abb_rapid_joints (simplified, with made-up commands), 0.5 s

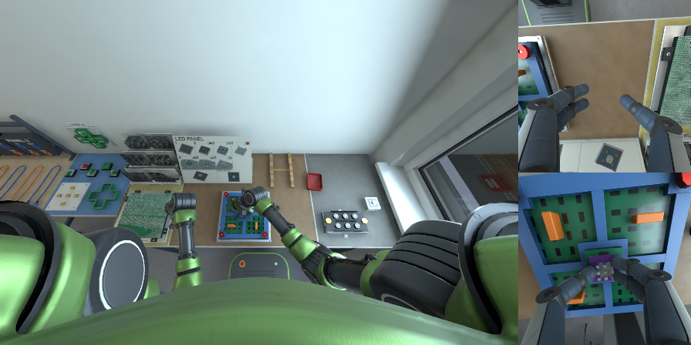R joints -39 -1 89 32 -65 121, 375 81 918, 1 -3 -100, 0 -100 3, 22, tips 0 -20 145, 12 19 146, -12 19 146. L joints 14 -20 116 -37 -80 -111, 333 353 977, 0 0 -100, 14 99 0, 44, tips 0 31 145, 12 -30 147, -12 -30 146. Torso joints 827. Base. Head 0 60. Camera 99 1 1815, 50 0 -87, 0 -100 0
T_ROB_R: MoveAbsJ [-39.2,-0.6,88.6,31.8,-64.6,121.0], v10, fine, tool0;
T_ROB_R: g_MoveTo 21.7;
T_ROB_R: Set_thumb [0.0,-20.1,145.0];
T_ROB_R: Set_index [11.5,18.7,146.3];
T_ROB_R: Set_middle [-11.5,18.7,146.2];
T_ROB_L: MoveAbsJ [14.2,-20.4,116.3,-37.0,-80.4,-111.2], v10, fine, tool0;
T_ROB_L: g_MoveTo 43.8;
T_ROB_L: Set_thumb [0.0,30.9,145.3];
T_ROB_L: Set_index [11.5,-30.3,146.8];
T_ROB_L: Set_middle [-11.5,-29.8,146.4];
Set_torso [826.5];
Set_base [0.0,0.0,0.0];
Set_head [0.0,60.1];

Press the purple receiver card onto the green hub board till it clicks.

T_ROB_R: MoveAbsJ [-38.6,-1.6,94.0,30.9,-68.4,123.3], v50, fine, tool0;
T_ROB_R: g_MoveTo 42.4;
T_ROB_R: Set_thumb [0.0,-33.9,145.4];
T_ROB_R: Set_index [11.5,33.1,146.6];
T_ROB_R: Set_middle [-11.5,33.0,146.4];
T_ROB_L: MoveAbsJ [14.2,-20.4,116.2,-37.1,-80.4,-111.1], v10, fine, tool0;
T_ROB_L: g_MoveTo 44.1;
T_ROB_L: Set_thumb [0.0,30.0,145.0];
T_ROB_L: Set_index [11.5,-30.5,146.7];
T_ROB_L: Set_middle [-11.5,-30.0,146.3];
Set_base [-0.1,-0.1,0.0];
Set_head [-0.1,60.1];
